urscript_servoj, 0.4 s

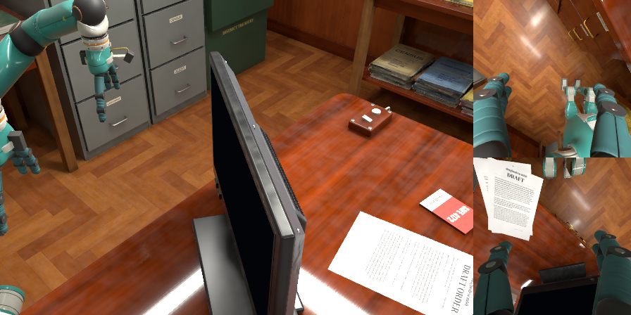R joints 166 60 -77 88 130 -115 -16, 427 -103 281, 0 0 -100, 0 100 0, 126, tips 0 -75 146, 12 74 147, -12 74 147. L joints 160 85 -88 88 -64 115 -49, 503 311 214, 0 0 -100, 0 -100 0, 126, tips 0 75 145, 12 -74 147, -12 -74 147. Torso joints 228. Camera 788 -707 850, 3 77 -63, 100 -4 0
servoj([2.9011, 1.0531, -1.3419, 1.5366, 2.2747, -2.0102, -0.2776]) # right
rq_move(0) # right
set_thumb([0.000, -0.075, 0.146]) # right
set_index([0.012, 0.074, 0.147]) # right
set_middle([-0.012, 0.074, 0.147]) # right
servoj([2.7937, 1.4801, -1.5434, 1.5289, -1.1158, 2.0096, -0.8599]) # left
rq_move(0) # left
set_thumb([0.000, 0.075, 0.145]) # left
set_index([0.012, -0.074, 0.147]) # left
set_middle([-0.012, -0.074, 0.147]) # left
set_torso([0.228])

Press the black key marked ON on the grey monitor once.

servoj([2.7363, 1.4538, -1.5442, 1.6398, -1.2571, 1.8100, -0.7151]) # left
